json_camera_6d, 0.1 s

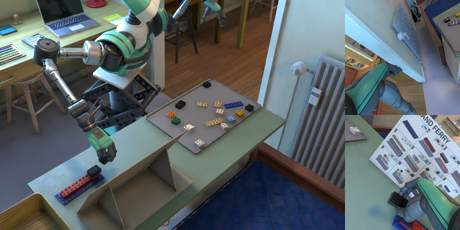R -262 161 1411, -1 77 64, 79 40 -46, 25, tips 15 26 124, 24 66 125, 7 66 125, -10 43 56, -22 41 51. L 234 -539 2065, -1 77 64, -92 -25 29, 96, tips 15 12 123, 21 -106 124, 4 -106 125, -13 -107 122, -28 -104 102. Base. Camera 1115, 1 -77 -64
{"right": {"position": [-0.262, 0.161, 1.411], "rotation": [0.610, -0.505, 0.611, 0.793, 0.398, -0.462], "gripper": 0.025, "thumb": [0.015, 0.026, 0.124], "index": [0.024, 0.066, 0.125], "middle": [0.007, 0.066, 0.125], "ring": [-0.010, 0.043, 0.056], "little": [-0.022, 0.041, 0.051]}, "left": {"position": [0.234, -0.539, 2.065], "rotation": [-0.384, 0.586, -0.713, -0.923, -0.254, 0.288], "gripper": 0.096, "thumb": [0.015, 0.012, 0.123], "index": [0.021, -0.106, 0.124], "middle": [0.004, -0.106, 0.125], "ring": [-0.013, -0.107, 0.122], "little": [-0.028, -0.104, 0.102]}, "base": [0.000, 0.000, 0.000]}

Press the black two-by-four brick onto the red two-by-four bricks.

{"right": {"position": [-0.300, 0.184, 1.382], "rotation": [0.673, -0.462, 0.577, 0.739, 0.439, -0.510], "gripper": 0.011, "thumb": [0.018, 0.058, 0.112], "index": [0.021, 0.048, 0.119], "middle": [0.005, 0.049, 0.118], "ring": [-0.010, 0.043, 0.056], "little": [-0.021, 0.041, 0.052]}, "left": {"position": [0.234, -0.539, 2.065], "rotation": [-0.384, 0.586, -0.713, -0.923, -0.254, 0.288], "gripper": 0.096, "thumb": [0.015, 0.012, 0.123], "index": [0.021, -0.106, 0.124], "middle": [0.004, -0.106, 0.125], "ring": [-0.013, -0.107, 0.122], "little": [-0.028, -0.104, 0.102]}, "base": [0.000, 0.000, 0.000]}
